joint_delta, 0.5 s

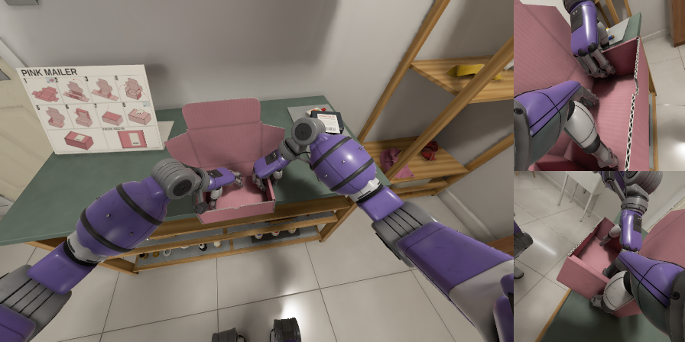R joints 61 26 -32 90 69 -87 -58, 485 -93 784, 0 -3 -100, -2 100 -3, 4, tips 16 37 123, 21 56 126, 4 56 125, -13 58 121. L joints 60 33 -51 106 44 -60 1, 480 39 765, 3 -2 -100, -63 78 -3, 96, tips 15 11 122, 21 -106 124, 4 -106 125, -12 -107 122. Torso joints 395. Base. Head -9 52. Camera 170 -11 1268, 61 -9 -78, -15 -99 0

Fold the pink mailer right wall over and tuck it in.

R516488456495438488531496t500515495i499492497m500494497r500498499 L498497494485502499495491t502497501i500499500m501509502r499500500
